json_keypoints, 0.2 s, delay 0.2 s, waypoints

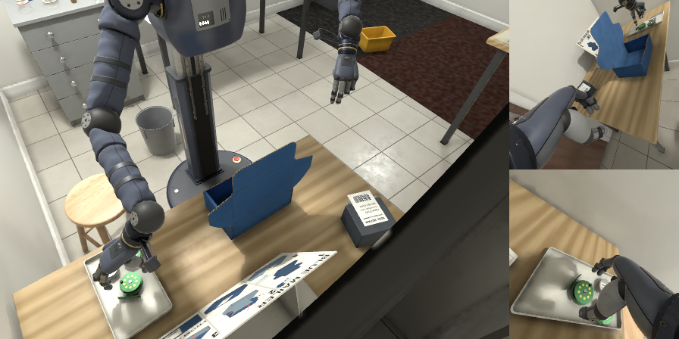R 538 -546 850, 0 0 -100, -21 -98 0, 76, tips 15 1 124, 23 92 126, 7 92 125, -10 40 66, -21 39 60. L 433 271 994, 13 -12 -98, -70 70 -18, 32, tips 15 -24 124, 24 -70 125, 6 -70 125, -10 -40 66, -21 -39 59. Base. Camera 991 -485 1665, -52 39 -76, 59 81 1
{"right": {"points": [538.2, -546.4, 969.7, 548.5, -499.0, 850.0, 528.3, -592.8, 849.5], "thumb": [15.0, 1.3, 124.3], "index": [23.4, 92.1, 125.8], "middle": [6.5, 92.5, 125.1], "ring": [-10.1, 40.1, 65.9], "little": [-21.1, 39.5, 59.7]}, "left": {"points": [418.1, 285.8, 1112.2, 415.3, 289.0, 989.5, 451.2, 253.0, 998.6], "thumb": [15.2, -23.7, 124.4], "index": [23.9, -70.2, 125.1], "middle": [5.9, -70.5, 124.9], "ring": [-9.8, -40.3, 65.6], "little": [-21.5, -38.8, 59.3]}, "base": [0.0, 0.0, 0.000]}

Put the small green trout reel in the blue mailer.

{"right": {"points": [535.9, -545.5, 970.5, 549.2, -499.8, 850.5, 522.4, -591.5, 850.6], "thumb": [15.0, 1.4, 124.3], "index": [23.4, 92.3, 125.7], "middle": [6.6, 92.6, 125.1], "ring": [-10.3, 39.8, 66.1], "little": [-20.8, 39.5, 59.9]}, "left": {"points": [418.2, 285.6, 1112.2, 415.3, 288.9, 989.5, 451.3, 252.7, 998.7], "thumb": [15.3, -23.5, 124.9], "index": [23.8, -70.6, 124.9], "middle": [5.9, -70.6, 124.9], "ring": [-9.8, -40.4, 65.4], "little": [-21.3, -38.5, 59.9]}, "base": [-0.4, 0.0, 0.000]}
